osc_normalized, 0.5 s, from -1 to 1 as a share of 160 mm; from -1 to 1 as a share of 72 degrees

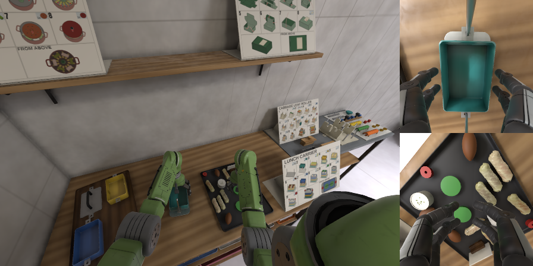R 447 -355 936, -1 0 -100, 62 78 -1, 24, tips 18 -20 147, 18 20 147, -18 20 147, -18 -20 147. L 547 -49 910, -10 2 -100, 15 99 0, 106, tips 18 61 147, 18 -61 147, -18 -60 147, -18 62 147. Base. Camera 115 -29 1693, 72 -25 -65, -32 -95 0

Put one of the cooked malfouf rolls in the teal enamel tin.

[0.427, 0.454, -0.077, -0.001, -0.005, 0.436, 0.61, 0.000, 0.000, 0.000, 0.000, 0.000, 0.000, 0.000, 0.000, 0.000, 0.000, 0.000, 0.000, 0.046, 0.339, 0.231, -0.004, -0.011, 0.000, -0.68, 0.000, 0.000, 0.000, 0.000, 0.000, 0.000, 0.000, 0.000, 0.000, 0.000, 0.000, 0.000, 0.000, 0.000, 0.000]
